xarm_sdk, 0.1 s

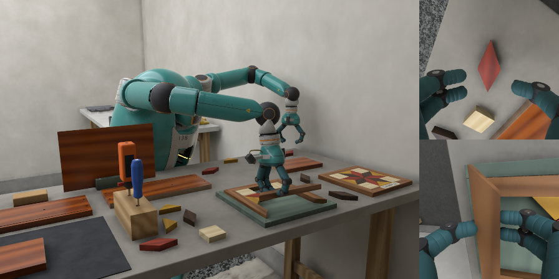R 656 -297 66, 17 -10 -98, -85 50 -20, 23, tips 0 -21 129, 12 18 130, -12 18 131. L 461 407 63, 0 -1 -100, 100 -6 0, 52, tips 0 35 132, 12 -34 133, -12 -34 133. Base. Camera 986 -1181 432, -52 83 -21, 85 52 -1
right.set_servo_cartesian([655.8, -297.3, 66.1, -168.6, -0.3, -120.4])
right.set_gripper_position(152)
right.move_thumb(0.0, -21.3, 128.8)
right.move_index(11.5, 18.4, 130.3)
right.move_middle(-11.5, 18.3, 130.7)
left.set_servo_cartesian([461.0, 406.8, 63.0, 180.0, 0.4, 86.5])
left.set_gripper_position(349)
left.move_thumb(0.0, 34.9, 132.0)
left.move_index(11.5, -34.0, 133.4)
left.move_middle(-11.5, -33.9, 133.3)
base.move(0.0, 0.0, 0.0)

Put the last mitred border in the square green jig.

right.set_servo_cartesian([659.7, -295.9, 60.1, -169.6, 0.1, -120.4])
right.set_gripper_position(50)
right.move_thumb(0.0, -10.8, 124.9)
right.move_index(11.5, 7.6, 124.5)
right.move_middle(-11.5, 6.3, 123.8)
left.set_servo_cartesian([461.0, 406.8, 54.0, 180.0, 0.4, 86.5])
left.set_gripper_position(333)
left.move_thumb(0.0, 31.9, 130.0)
left.move_index(11.5, -33.0, 132.4)
left.move_middle(-11.5, -32.9, 132.3)
base.move(-0.1, -0.1, 0.0)
